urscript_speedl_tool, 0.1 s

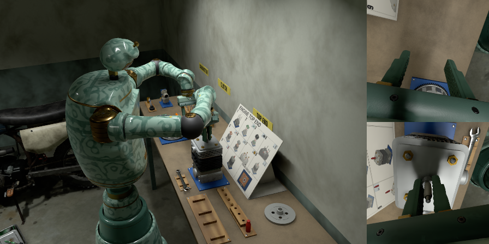R 61 760 1341, 0 100 -1, -82 -1 -57, 15. L -7 770 1582, 7 98 -20, -97 1 -26, 56. Base. Camera 976, -3 45 89, 100 6 0

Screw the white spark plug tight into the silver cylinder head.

speedl(in_tool([0.000, 0.000, 0.000, 0.00, 0.00, 2.26]), a=5) # right
rq_move(255) # right
speedl(in_tool([0.000, 0.000, 0.000, 0.00, 0.00, 0.00]), a=5) # left
rq_move(126) # left
set_base([0.000, 0.000, 0.00])
